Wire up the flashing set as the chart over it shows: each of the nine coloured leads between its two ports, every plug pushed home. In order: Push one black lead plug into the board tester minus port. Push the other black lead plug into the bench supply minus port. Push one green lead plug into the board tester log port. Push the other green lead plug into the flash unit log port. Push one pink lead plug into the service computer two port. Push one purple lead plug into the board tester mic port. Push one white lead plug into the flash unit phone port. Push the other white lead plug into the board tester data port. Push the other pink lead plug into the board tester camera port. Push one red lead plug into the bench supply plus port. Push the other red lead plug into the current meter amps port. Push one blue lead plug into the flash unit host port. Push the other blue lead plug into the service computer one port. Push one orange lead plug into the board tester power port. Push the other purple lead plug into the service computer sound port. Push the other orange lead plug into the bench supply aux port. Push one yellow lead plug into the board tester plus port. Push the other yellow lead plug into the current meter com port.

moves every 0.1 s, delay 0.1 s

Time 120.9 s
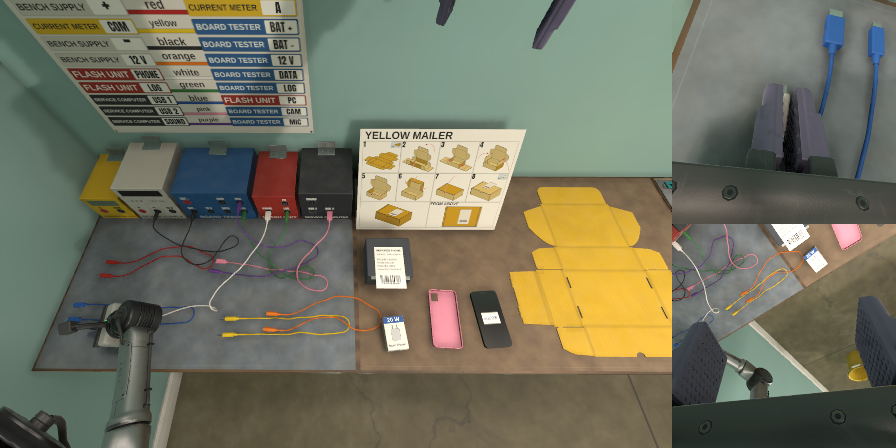C561 R546546339500600500590500457094e559517260 L352700283415553492491500600007e417656211

L510482508500507500500e503499493
L518483514500512500500
L524489519500516500500
L525496521500518500500
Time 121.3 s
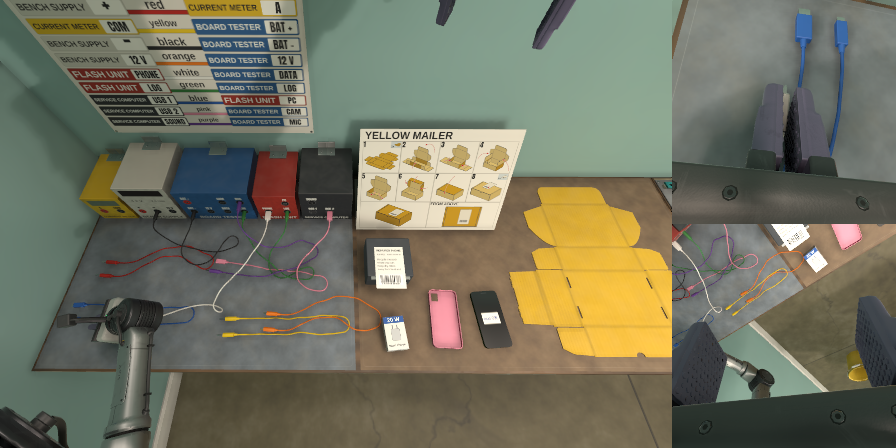C561 R546546339500600500590500457094e559517260 L357693287415553503504500600007e417655208

L526499521500518500500
L526500521500518500500
L527500521500518500500
L527500521500518500500
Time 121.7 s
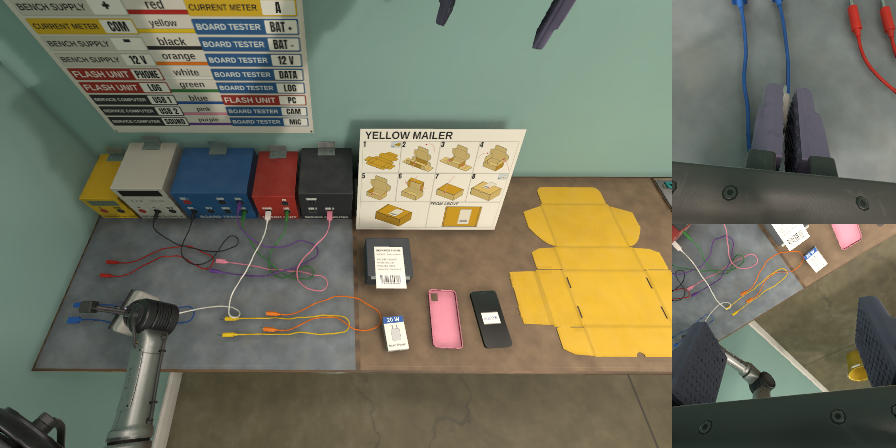C561 R546546339500600500590500457094e559517260 L368692296419553525530500596007e416654205

L527500521500518500500
L527499521500519500500
L527499521500519500500
L527500521500518499500
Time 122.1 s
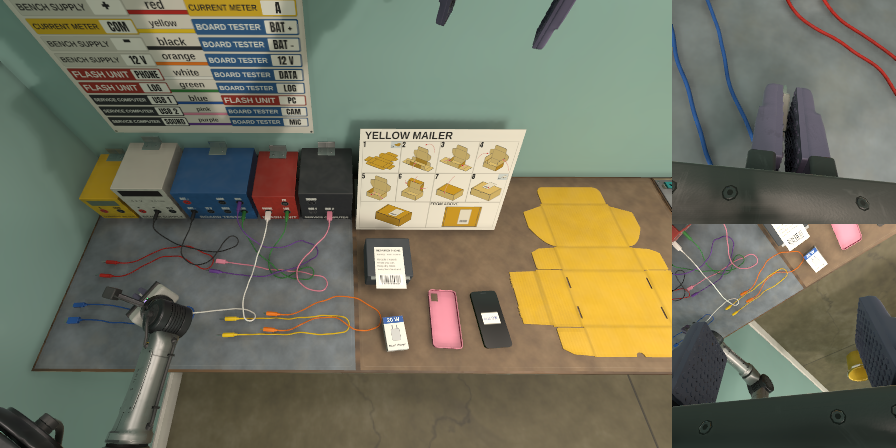C561 R546546339500600500590500457094e559517260 L380692305428553546554501584007e413653204

L527502521500518499500
L525504519500517500500
L519509514500513500500
L513514509500508500500
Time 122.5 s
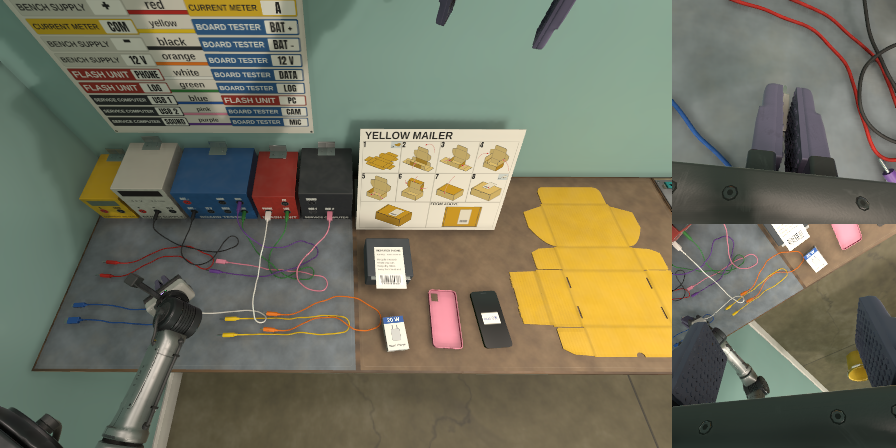C561 R546546339500600500590500457094e559517260 L391693313442553562573501568007e408652205

L507515505500504500500
L503514502e506503502
L500508500e505502500
L500503499e502500499
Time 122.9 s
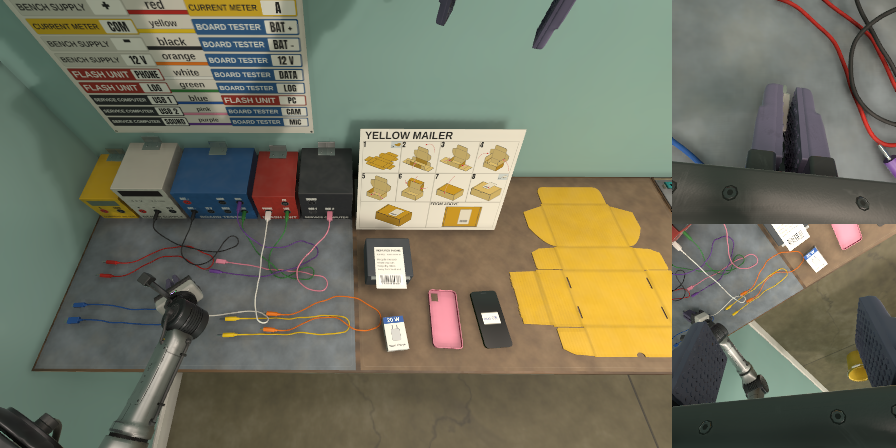C561 R546546339500600500590500457094e559517260 L393699315445553565577501564007e408652207

Le500499499
hold
L500500500500500500518
hold
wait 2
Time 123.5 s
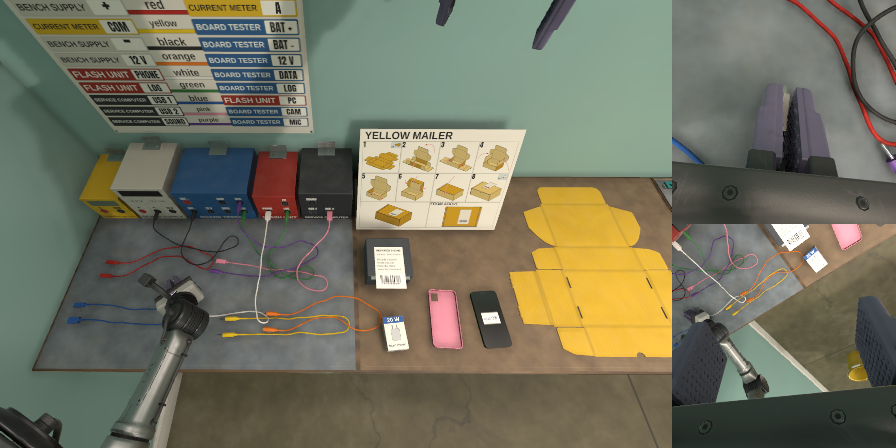C561 R546546339500600500590500457094e559517260 L393699315445553565577501564007e409652207

hold
hold
hold
hold
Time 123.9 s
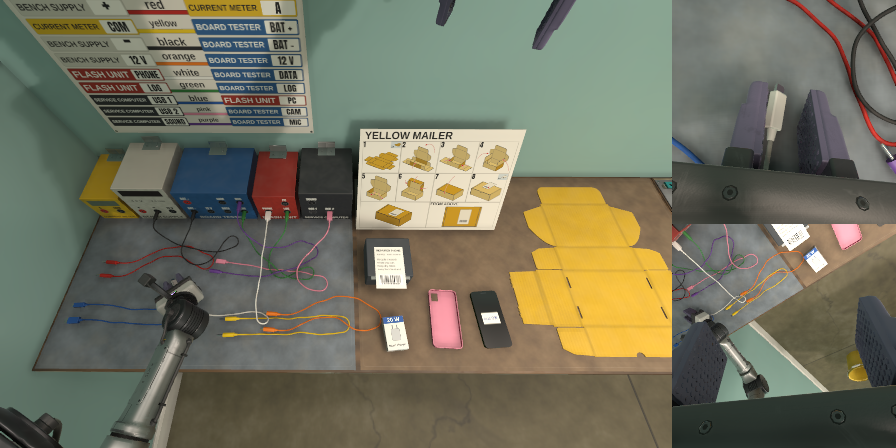C561 R546546339500600500590500457094e559517260 L393699315445553565577501564025e409652207

hold
hold
L496501499
L493502498501500499500
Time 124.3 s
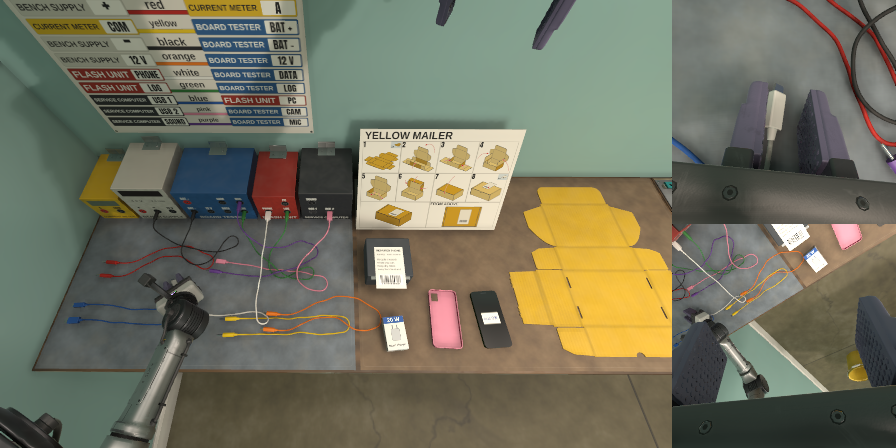C561 R546546339500600500590500457094e559517260 L393699315445553565577501564025e409652207

L494502498
hold
L501500500
hold
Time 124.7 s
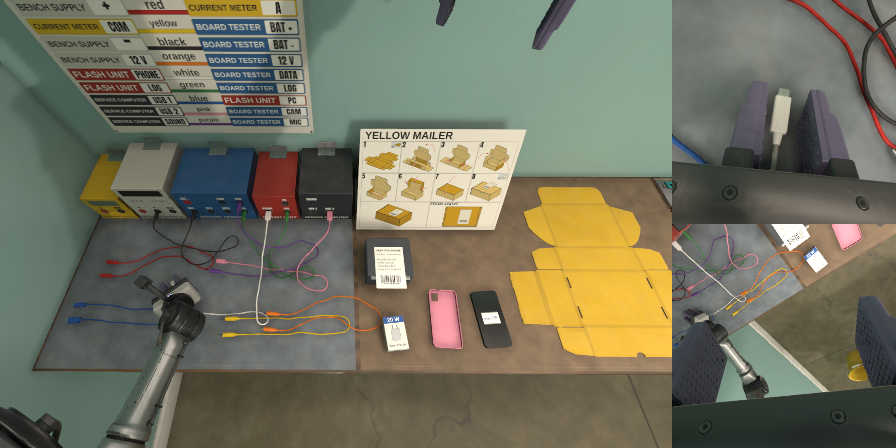C561 R546546339500600500590500457094e559517260 L391700314446553565576499564025e408652207

hold
L500500500500500500475
hold
hold
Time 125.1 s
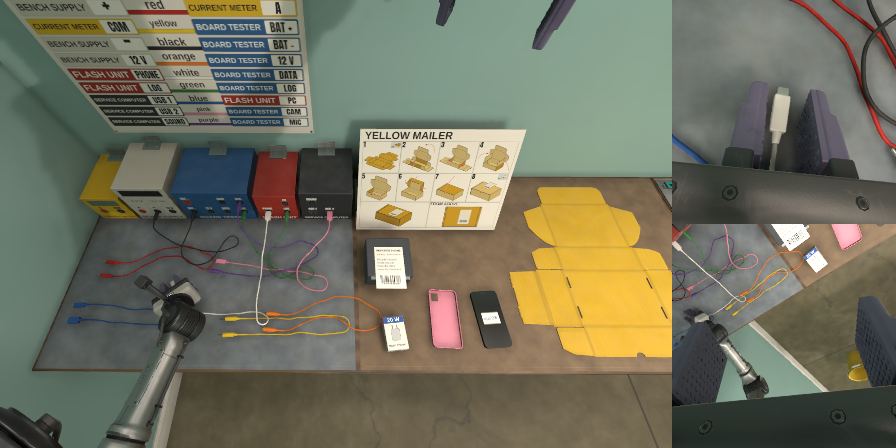C561 R546546339500600500590500457094e559517260 L391700314446553565576499564025e408652206

hold
hold
hold
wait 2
L501491501500501500500
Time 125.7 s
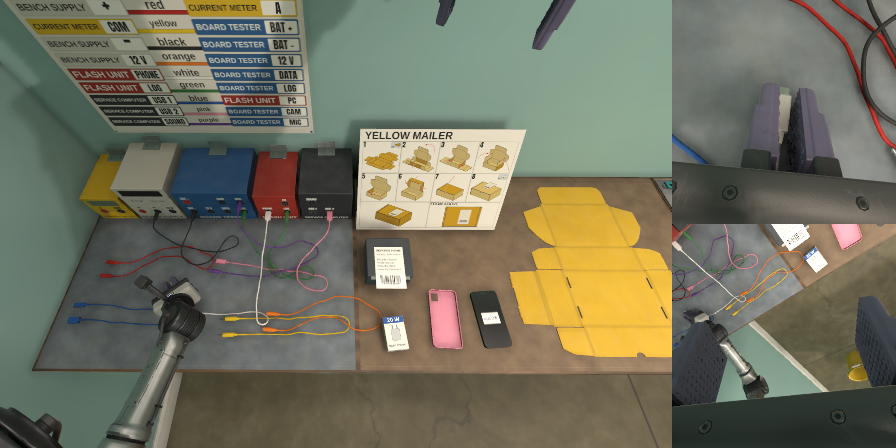C561 R546546339500600500590500457094e559517260 L391700314446553565576499564011e408652206

L502481503500502500500
L507468509500506500500
L514459517500510500500
L523458527500515500500
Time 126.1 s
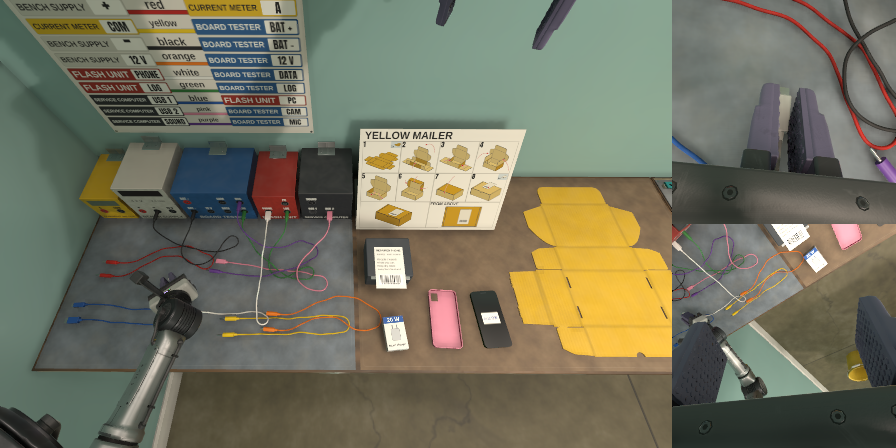C561 R546546339500600500590500457094e559517260 L393693316448553567579499561011e404650206

L530464535501518500500e475495526
L535473540501519500500e480498535
L538481543501520500500e482498541
L538486544501520500500
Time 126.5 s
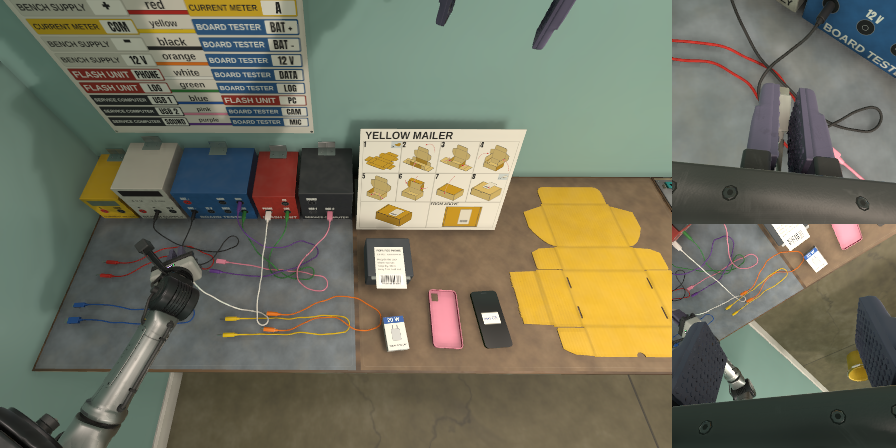C561 R546546339500600500590500457094e559517260 L405677329466552578591499541011e394648216

L536491543501519500500
L530508540501518500500
L521527536500516500500
L511538528500512500500e506501526
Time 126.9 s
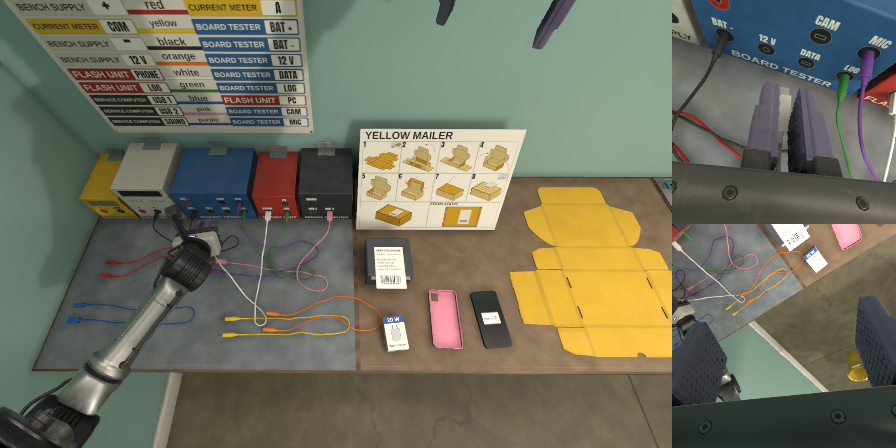C561 R546546339500600500590500457094e559517260 L419675348488551585599500514011e388646235

L504538521500508500500e510504518
L501527516500505500500
L500513515
L499503510
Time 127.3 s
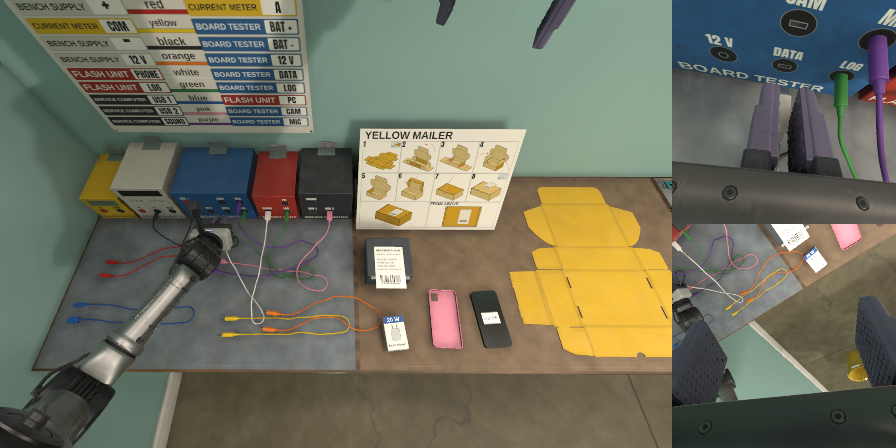C561 R546546339500600500590500457094e559517260 L422689359500551586600500500011e391647247

hold
hold
hold
hold
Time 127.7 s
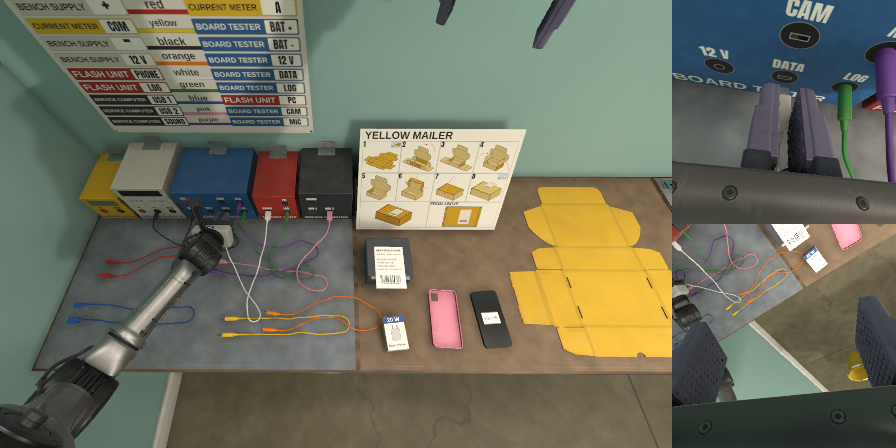C561 R546546339500600500590500457094e559517260 L422689360500551586600500500011e391647247

hold
hold
L500501503501500500500
L500501506
L500500508501501500500
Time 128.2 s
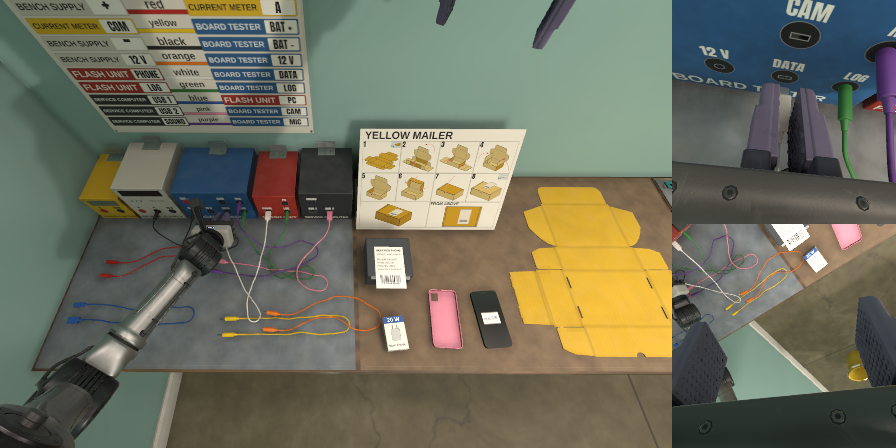C561 R546546339500600500590500457094e559517260 L422690361500551586600500501011e392647247

L500499508
L499498508
L499497510
L499496513
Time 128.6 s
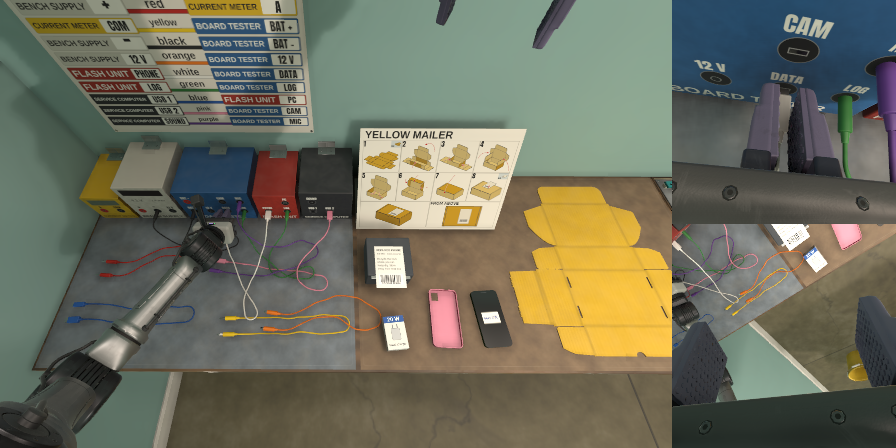C561 R546546339500600500590500457094e559517260 L422690363500550586600500500011e392646250

L500495514
L500495513
hold
L500496507
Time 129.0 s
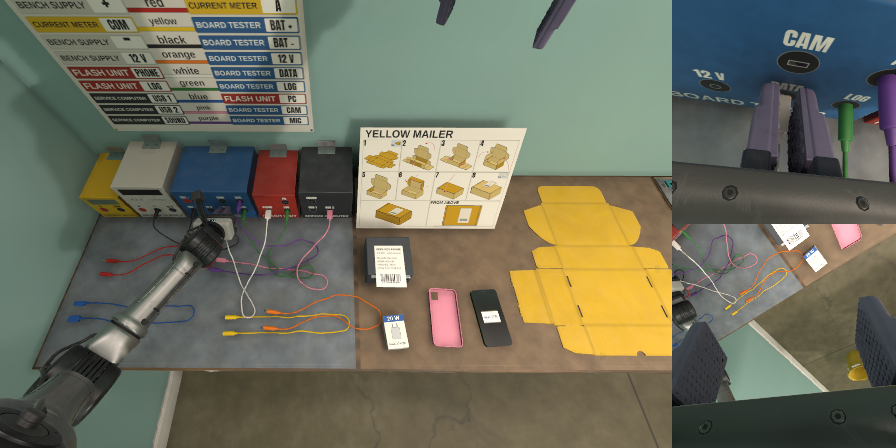C561 R546546339500600500590500457094e559517260 L422689365500552586600500500011e391646253

L500497504
L500499501
L500500498
hold
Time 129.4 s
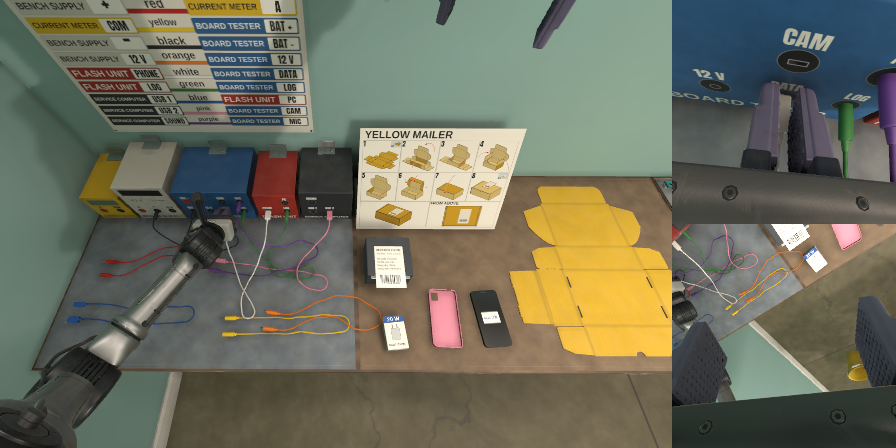C561 R546546339500600500590500457094e559517260 L422690364500551586600500500011e392646251

hold
hold
L500500498500500500512
hold
hold
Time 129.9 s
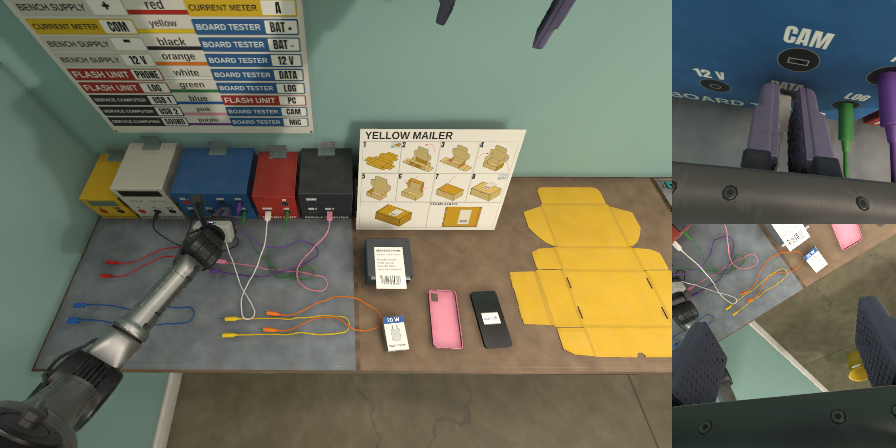C561 R546546339500600500590500457094e559517260 L422690364500550587600500500011e392647250

hold
hold
hold
L500496498
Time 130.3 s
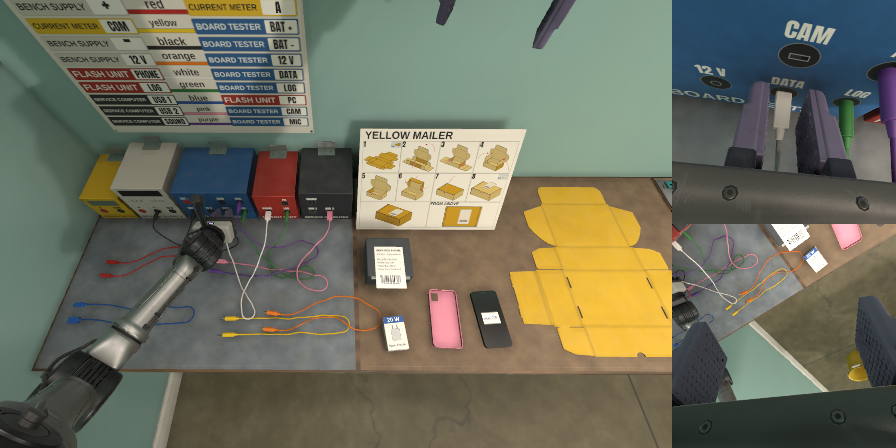C561 R546546339500600500590500457094e559517260 L422690364500550587600500500023e392647250

L500489493
L499477488500496500500e495499487
L498464483500491500500e498502482
L499456480500486499500e503505482
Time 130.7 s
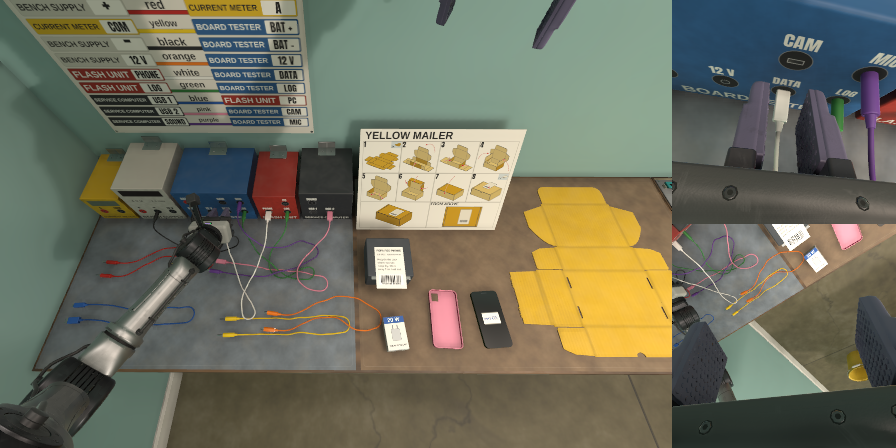C561 R546546339500600500590500457094e559517260 L422683360497550587600500504023e390646248

L498452480500483499500e509508486
L497456482500481500500e517511491
L497466484500480500500e524513495
L498479485499480500517e529514497
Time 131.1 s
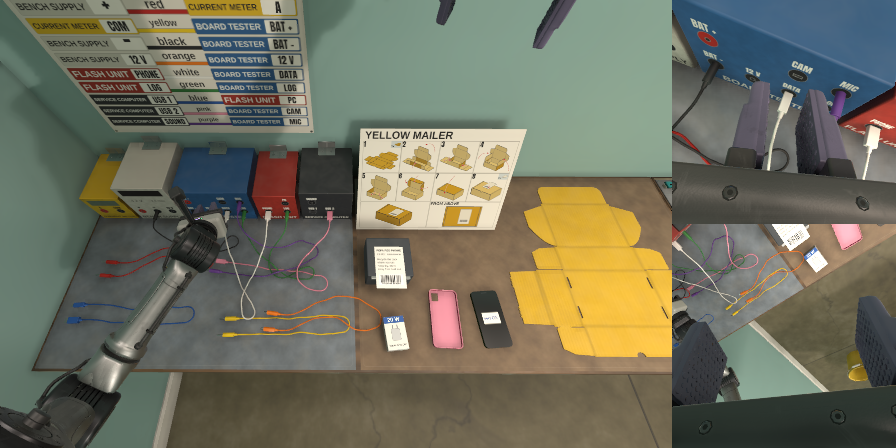C561 R546546339500600500590500457094e559517260 L421664352476550583596499528023e393649241

L499491486499480500500
L499500486500480500500
L500505486500480500500
L500509486499480499500
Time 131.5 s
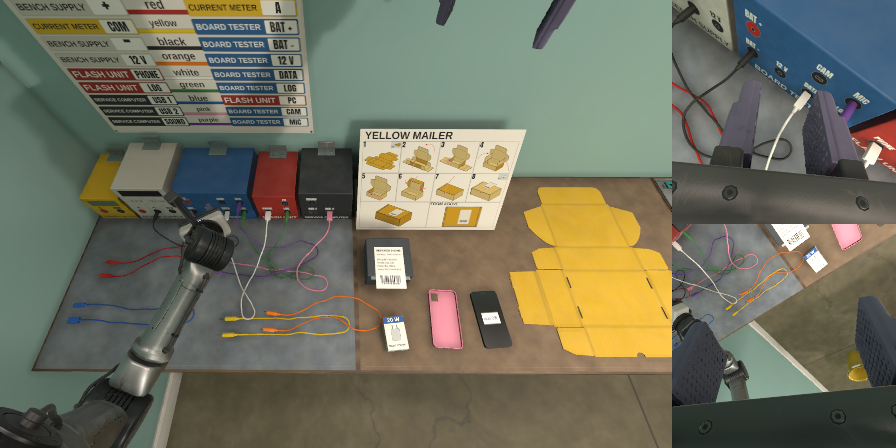C561 R546546339500600500590500457094e559517260 L420661346454551573584499554038e405654240

L500512487499480499500
L500515487499480500500
L500517487500480500500
L500521487500481500500
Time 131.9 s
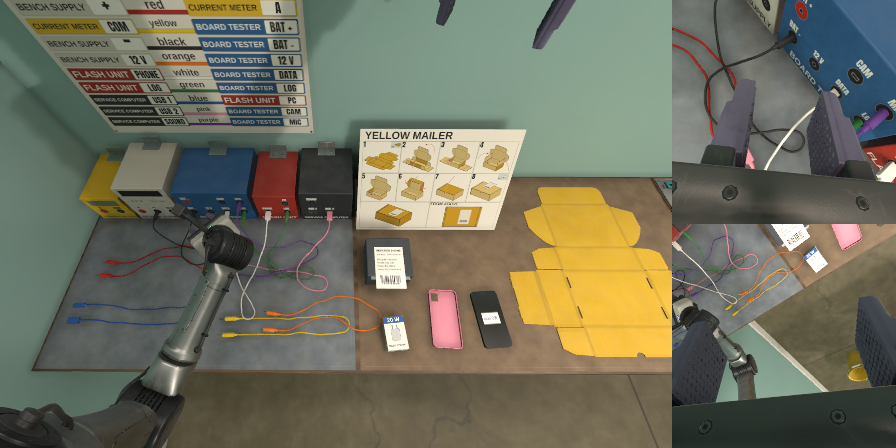C561 R546546339500600500590500457094e559517260 L420667339434552554562499578040e421659240

L500525487499481500500
L500533487499481500500
L501542488499482500500
L501542490499486500500
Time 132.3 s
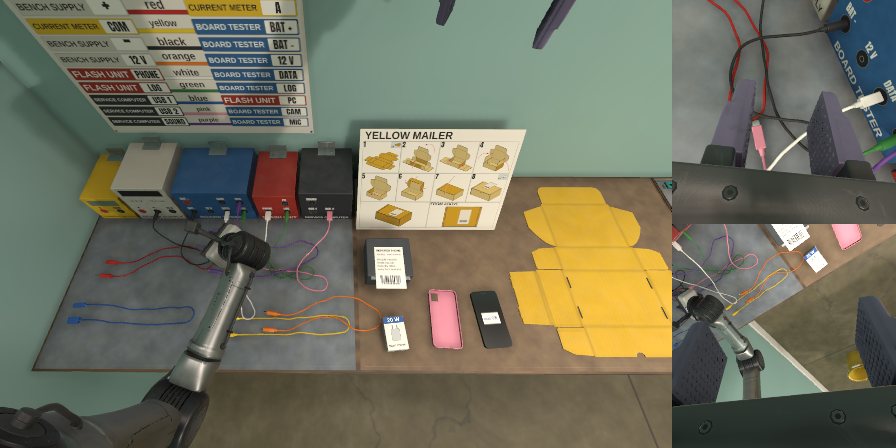C561 R546546339500600500590500457094e559517260 L420679335423552536542500591040e429660240

L501531493499490500500
L500518497500494499500
L500507499500498499500
hold
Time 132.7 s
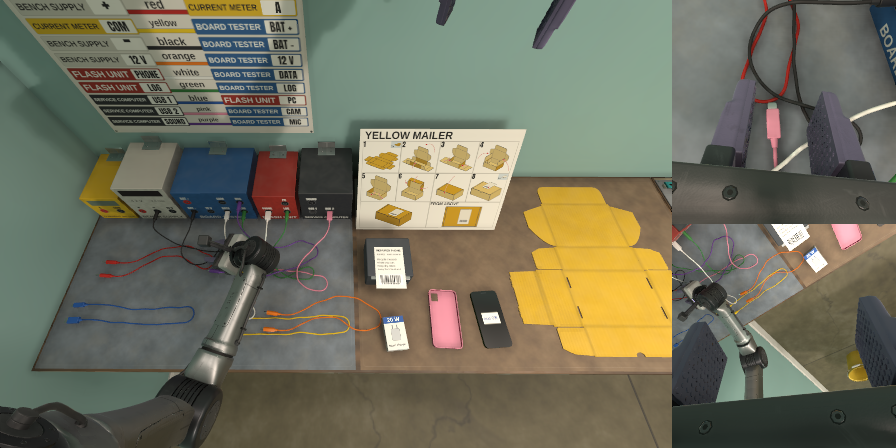C561 R546546339500600500590500457094e559517260 L420690332419553525530500595040e435660242

hold
hold
L500506501500500500486
L499513501
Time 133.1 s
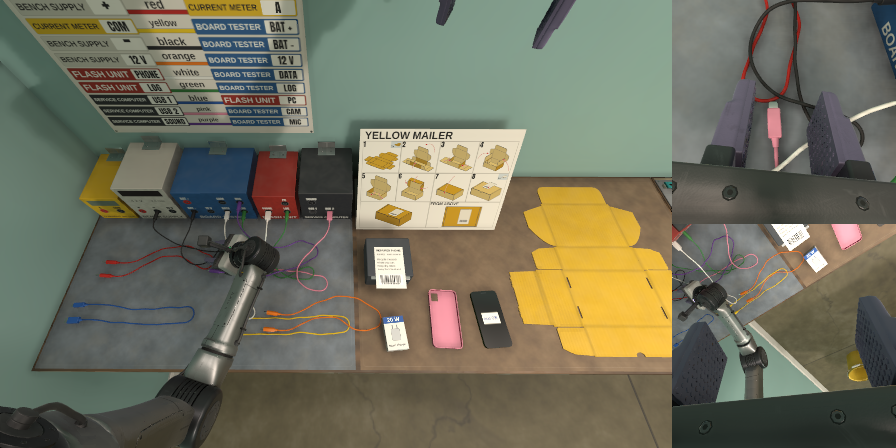C561 R546546339500600500590500457094e559517260 L420690332419553525530500595040e435660242

L499517501
L499518500
L500516500
L500512500
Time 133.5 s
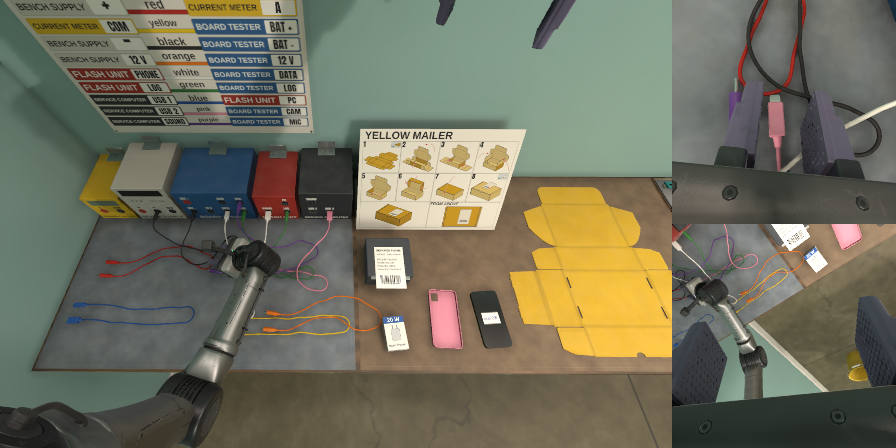C561 R546546339500600500590500457094e559517260 L420697332419553525530500595026e435660243

L500506500
L500502500
hold
L500500500500501500474
L500500500
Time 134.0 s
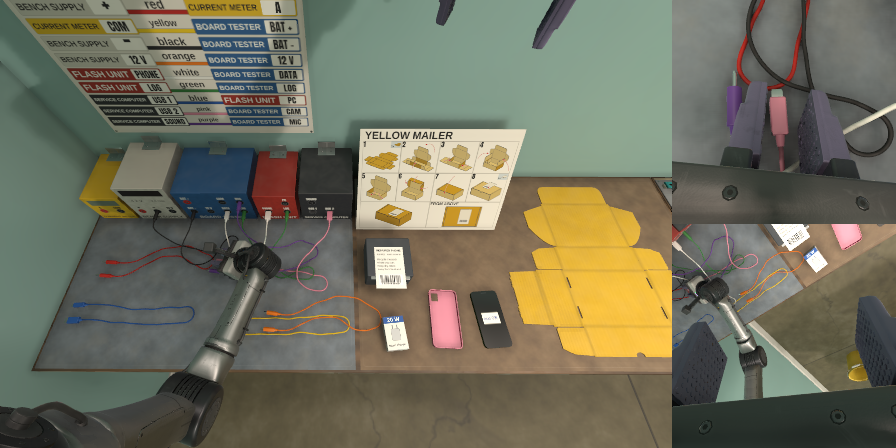C561 R546546339500600500590500457094e559517260 L420700332419553525530500595026e436660243

L500500500500500500500
hold
hold
hold
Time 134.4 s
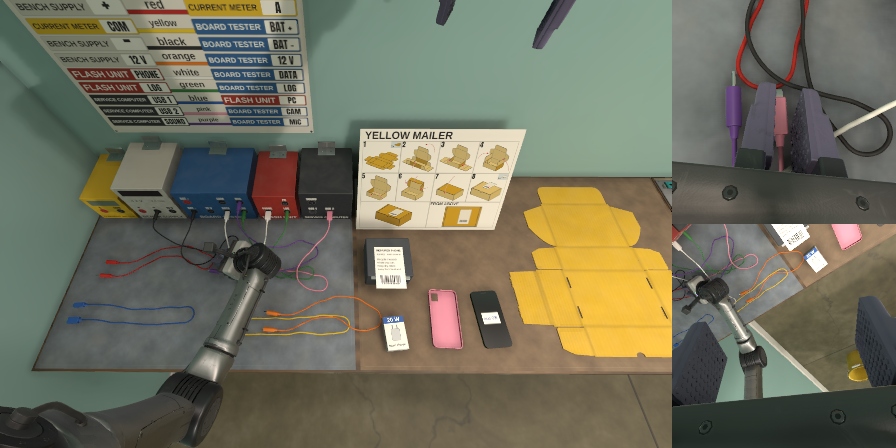C561 R546546339500600500590500457094e559517260 L420700333419553526530500595012e435660243

hold
hold
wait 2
L500492500
L500482501500502500500
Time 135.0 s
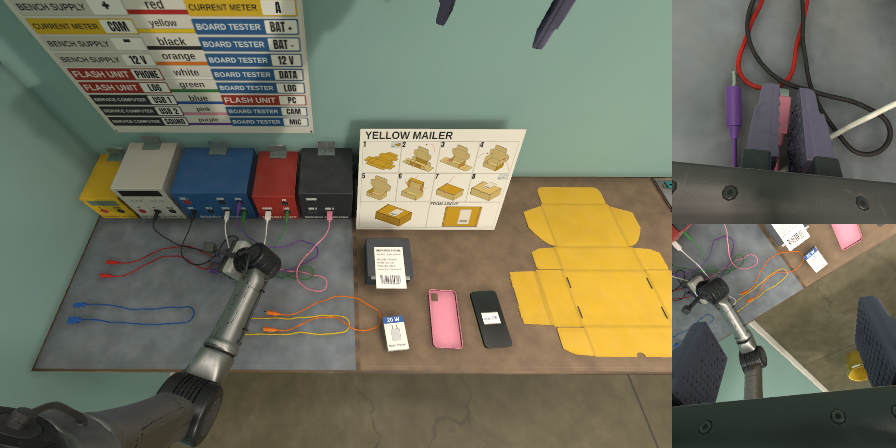C561 R546546339500600500590500457094e559517260 L420700333419553526530500595011e435660243

L500474505500509500500
L500471509500515501500
L499474511500518501500
L499479511500519500500
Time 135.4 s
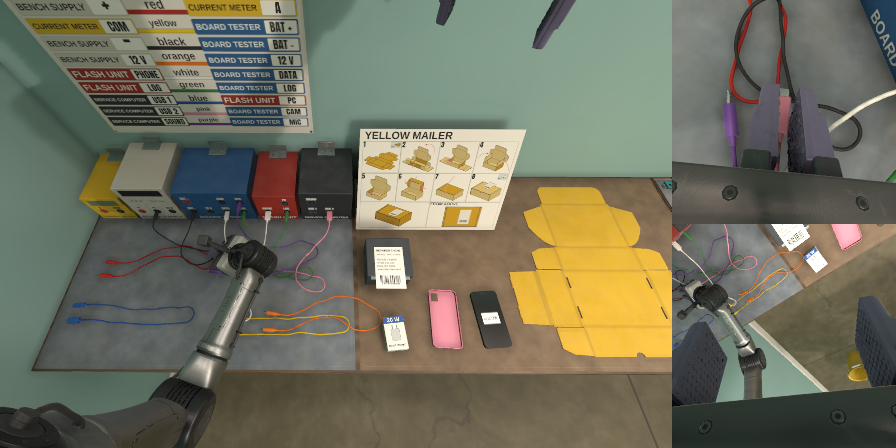C561 R546546339500600500590500457094e559517260 L420690334423553535541500591011e431660241

L501484512501520500500
L501486512501520500500
L501488513500520500500
L501490513500520500500
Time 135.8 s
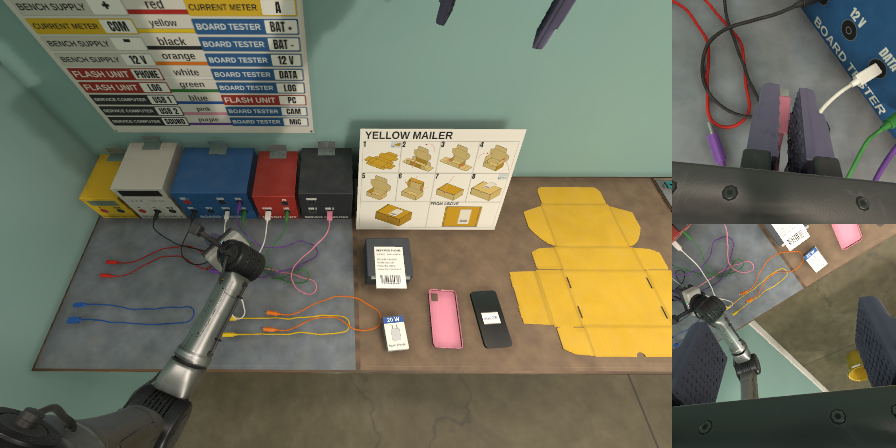C561 R546546339500600500590500457094e559517260 L420683339435553555565500576011e420659237

L501491513500520501500e472493498
L501491512500520501500
L501491512500520500500
L501490512500520500500
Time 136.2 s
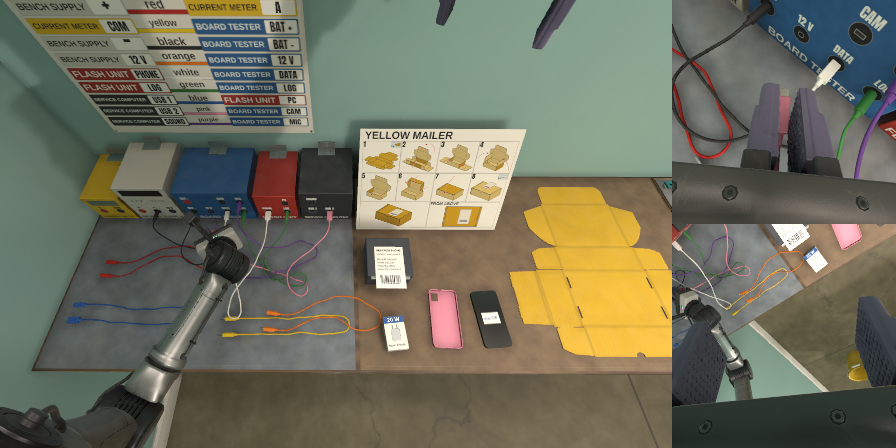C561 R546546339500600500590500457094e559517260 L421678345454552572584501554011e408656237

L501490512500520500500
L502491512500520500500
L502492511499520500500
L502493512499519500500
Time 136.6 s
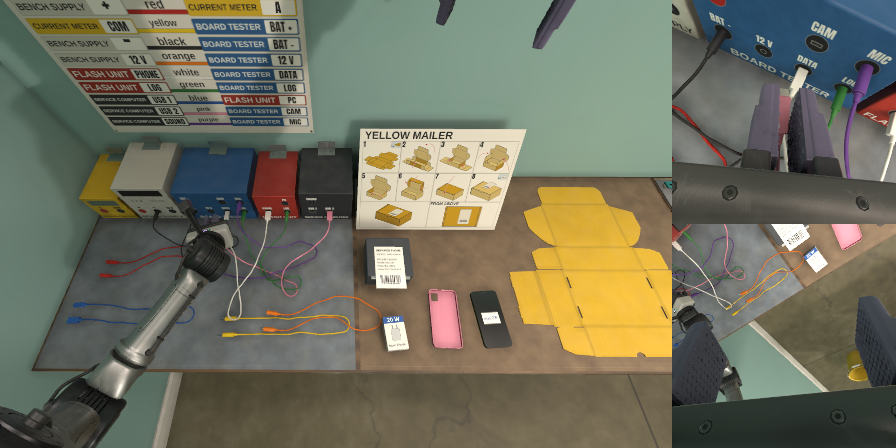C561 R546546339500600500590500457094e559517260 L422674350479552583597502524011e390647241

L502503515500517500500
L502512519500514500500e488488517
L501512519500508500500
L500506517500503500500
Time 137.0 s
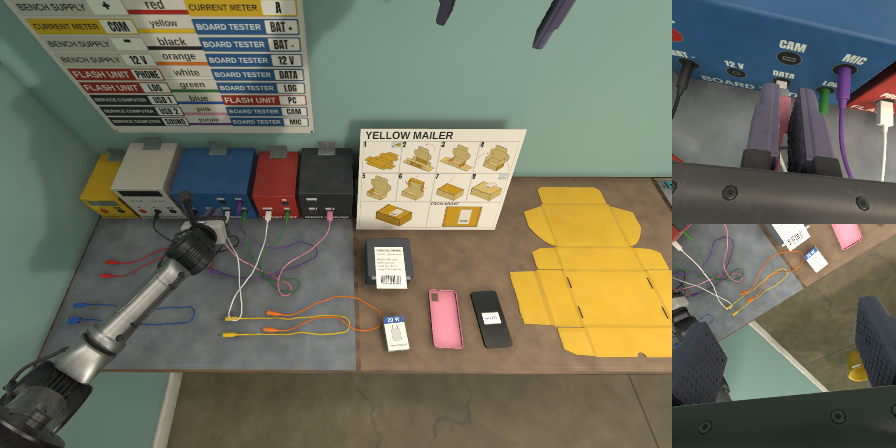C561 R546546339500600500590500457094e559517260 L422676356497553585600502503011e383642247

L500502510
hold
hold
hold
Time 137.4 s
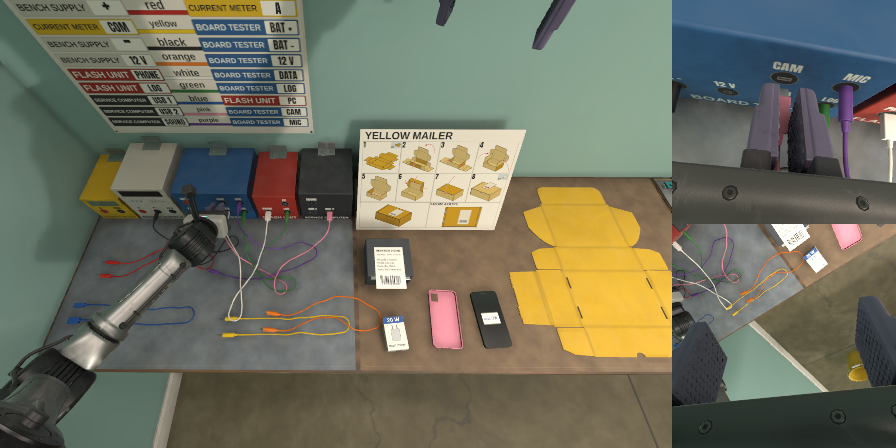C561 R546546339500600500590500457094e559517260 L422677361499553585600502500011e384641251

hold
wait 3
L500499503500500499500
L500499506500501498500
L499499508
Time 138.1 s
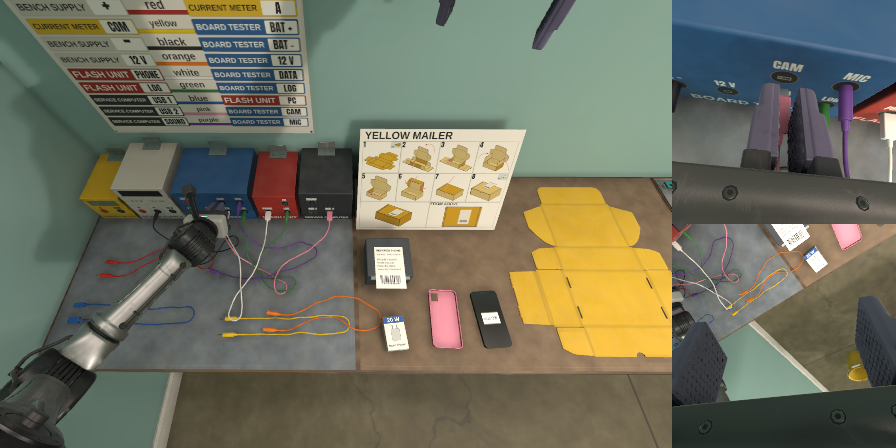C561 R546546339500600500590500457094e559517260 L422677361499553585600501500011e384641251

L499500508
L500499508
L501497510
L500496513
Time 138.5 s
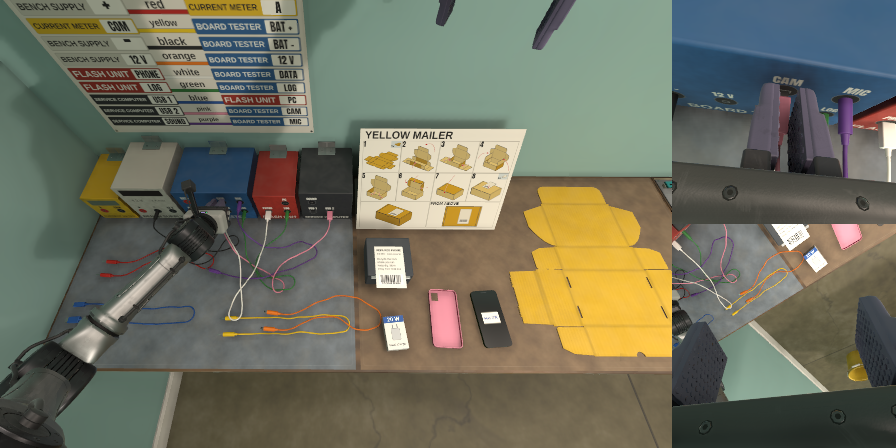C561 R546547339500600500590500457094e559517260 L422677363501553585600500499011e383640254

L500495514
L500495513
L500495510
L500496507
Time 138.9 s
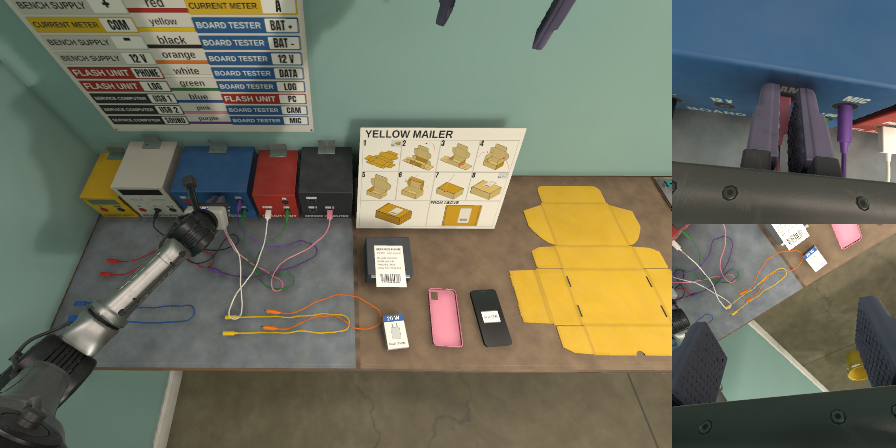C561 R546547339500600500590500457094e559517260 L422677365500555584600500499011e383639257

L500498504
L500499501
L500500499
L500500498
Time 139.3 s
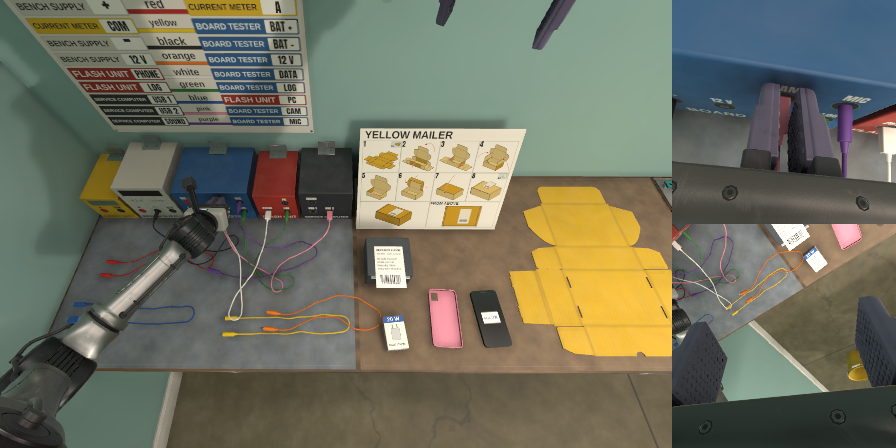C561 R546546339500600500590500457094e559517260 L422677365500553585600500499011e383640255

hold
hold
L500500498500500500512
hold
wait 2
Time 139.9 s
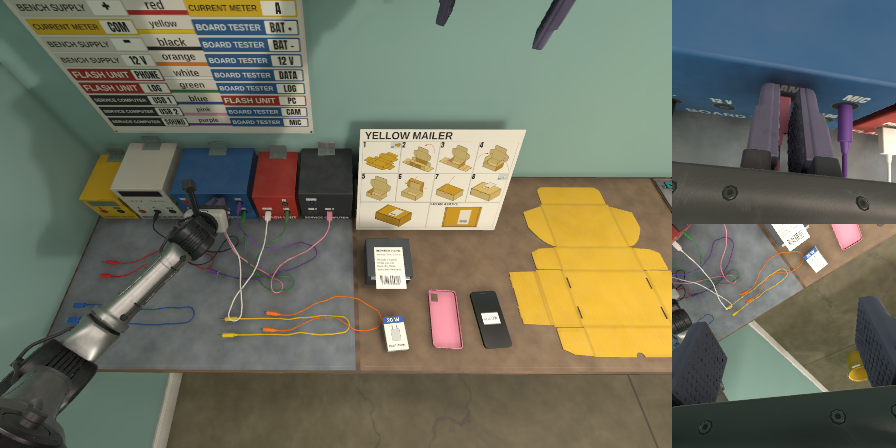C561 R546546339500600500590500457094e559517260 L422677365501552585600500499011e384640254

hold
hold
L500496498
L499490493500499500500
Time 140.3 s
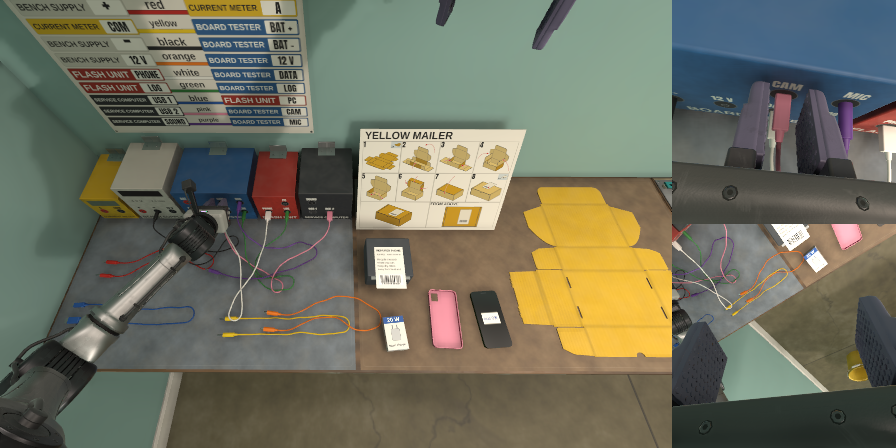C561 R546546339500600500590500457094e559517260 L422677364501552585600500499023e383640254

L491487488500495500500e496501487
L478488484500489500500e499505480
L468493483500483500500
L464498486500481500500
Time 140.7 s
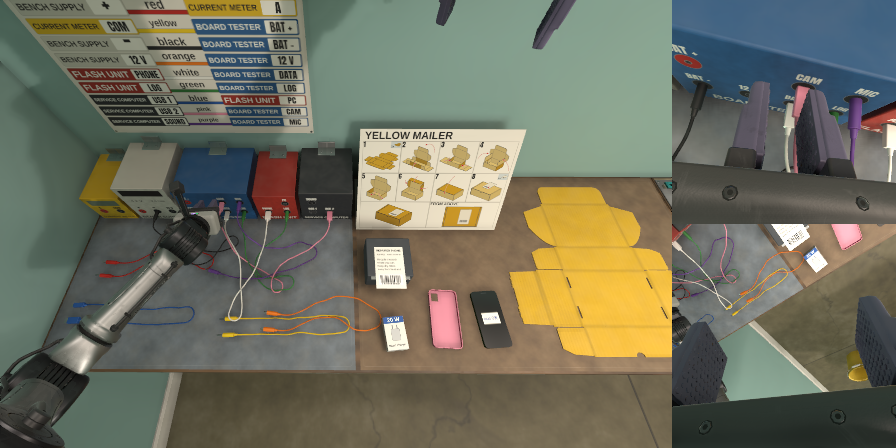C561 R546546339500600500590500457094e559517260 L416672359491552585599500510023e382640249

L463501488500480500517
L462501488500480500500
L462502487500480500500
L461502487500480500500
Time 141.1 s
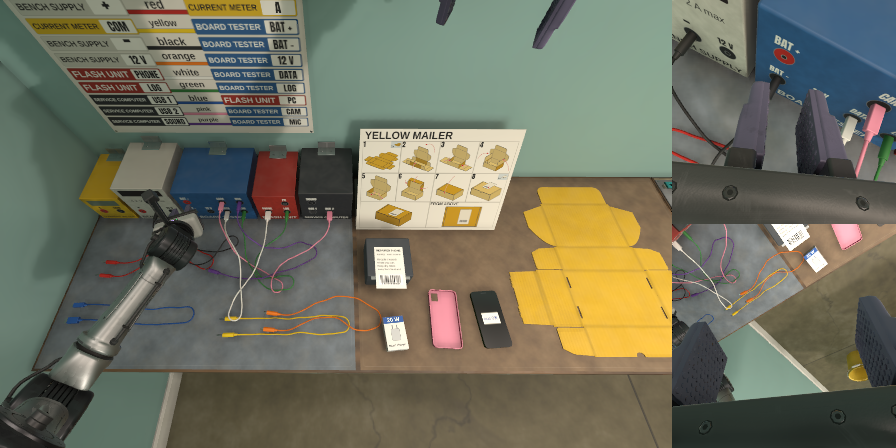C561 R546546339500600500590500457094e559517260 L400672353468553579593500538024e385644241

L462502487500480500500e513509492
L462502487500480500500
L463502487500480500500
L462502486500480500500
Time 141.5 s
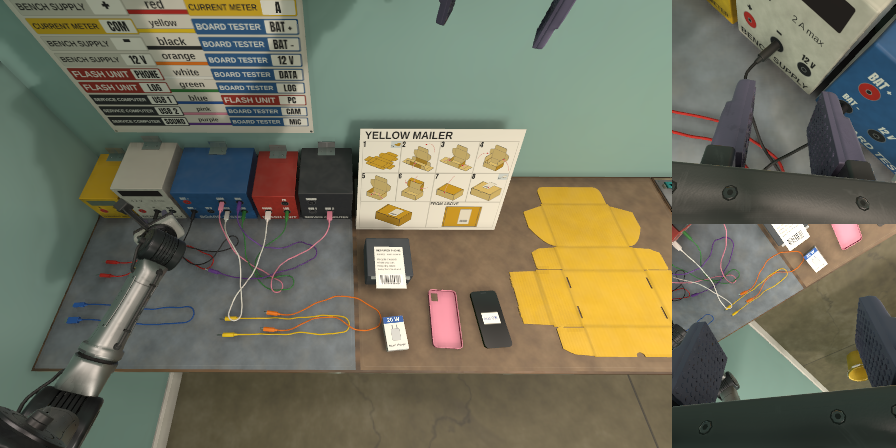C561 R546546339500600500590500457094e559517260 L384673347447553566578499563040e389647238

L462502486500480501500
L463505486499480500500
L464508486500480500500
L464510486500480500500
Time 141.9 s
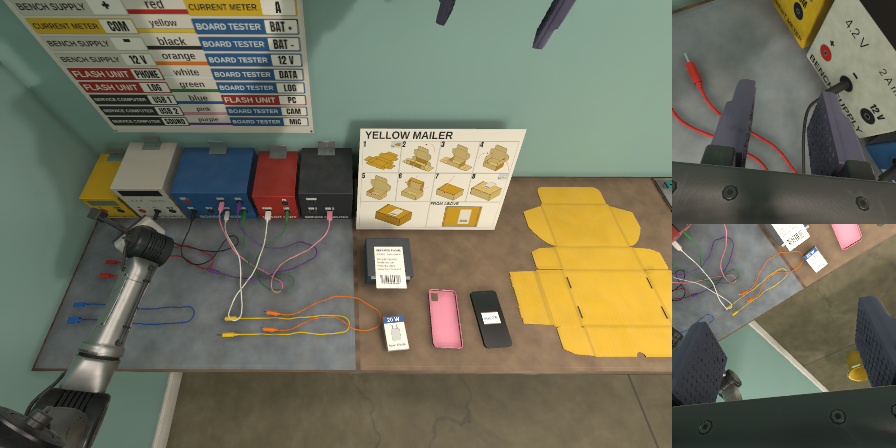C561 R546546339500600500590500457094e559517260 L368674342430553548557500582040e391648238

L466513486500480500500
L466516486499480500500
L467520486499480500500
L467524486500480501500
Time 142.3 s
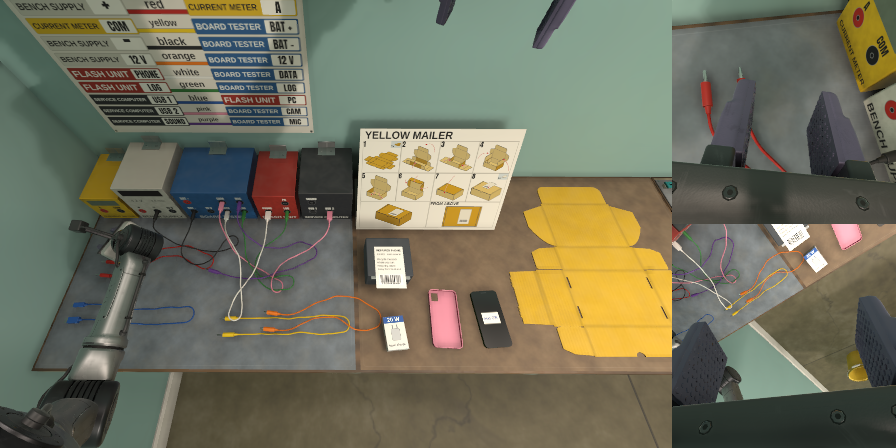C561 R546546339500600500590500457094e559517260 L351682335419553523527500596040e395650243

L472524488500483501500
L480519491500487500500
L488512495500492500500
L495506498
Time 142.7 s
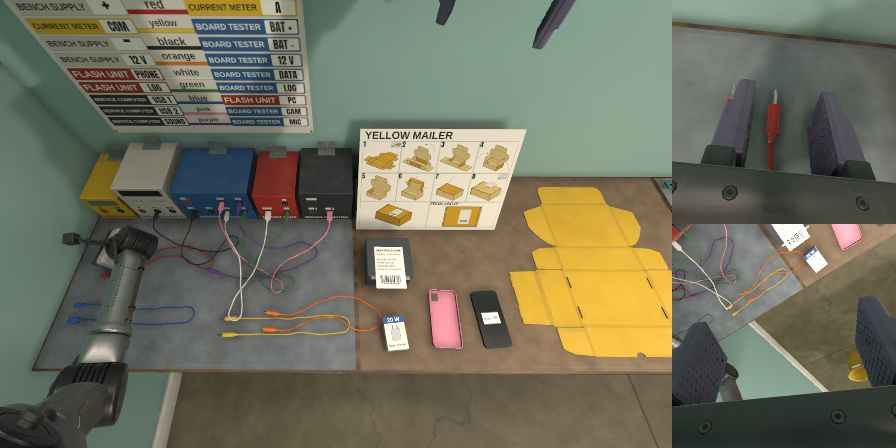C561 R546546339500600500590500457094e559517260 L343689331415553507508500600040e397650248

hold
hold
hold
L500506501500500499482
L500512501
